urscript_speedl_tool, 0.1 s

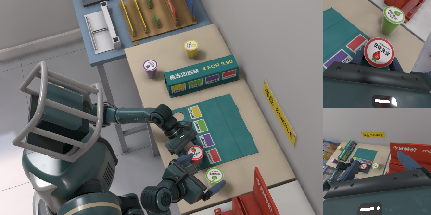R -2 1241 702, 60 50 63, 69 7 -72, 110. L -29 1571 934, 55 64 -53, -69 0 -72, 59. Base. Camera 1594, -8 80 60, 100 10 0

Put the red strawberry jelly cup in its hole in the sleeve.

speedl(in_tool([0.000, 0.000, 0.000, 0.00, 0.00, 0.00]), a=5) # right
rq_move(0) # right
speedl(in_tool([0.000, 0.000, 0.000, 0.00, 0.00, 0.00]), a=5) # left
rq_move(79) # left
set_base([0.000, 0.000, 0.00])
